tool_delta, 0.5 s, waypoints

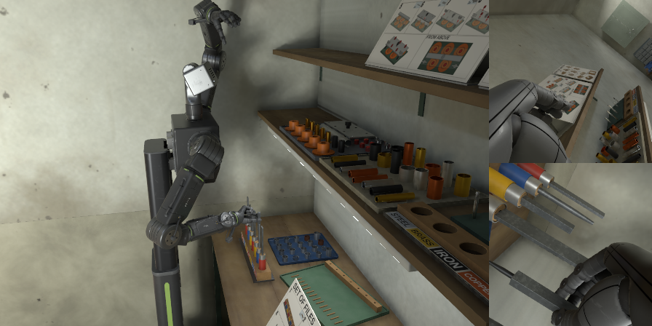R 41 785 1591, 95 22 20, -20 -3 98, 6, tips 13 29 105, 21 48 106, 6 48 106, -8 35 47, -18 35 43. L -58 27 1517, 40 80 -46, -34 59 73, 81, tips 13 10 103, 18 -89 104, 3 -90 105, -11 -90 102, -24 -88 86. Base. Camera 1816, -1 32 95, 100 2 0

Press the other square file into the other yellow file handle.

R524506495503500497494t502519493i498491496m499490495r500499501l501499501 L500500500 B500500500
